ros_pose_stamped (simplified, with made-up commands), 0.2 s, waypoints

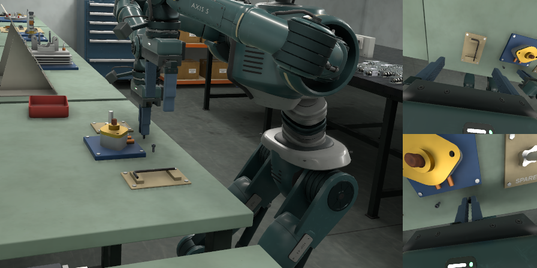R 364 -51 34, 0 0 -100, 1 -100 0, 8. L 416 215 180, 0 0 -100, 0 -100 0, 110. Base. Camera 735 1183 417, -38 -88 -29, -92 38 7
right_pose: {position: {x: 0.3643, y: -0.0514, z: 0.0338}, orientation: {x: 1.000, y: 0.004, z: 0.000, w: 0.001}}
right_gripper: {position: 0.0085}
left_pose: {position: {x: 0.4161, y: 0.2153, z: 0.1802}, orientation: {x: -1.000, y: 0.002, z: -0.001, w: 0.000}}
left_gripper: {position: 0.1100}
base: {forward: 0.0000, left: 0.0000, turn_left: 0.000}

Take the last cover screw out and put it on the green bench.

right_pose: {position: {x: 0.3653, y: -0.0515, z: 0.0278}, orientation: {x: 1.000, y: 0.004, z: 0.000, w: -0.001}}
right_gripper: {position: 0.0005}
base: {forward: -0.0001, left: -0.0001, turn_left: 0.000}
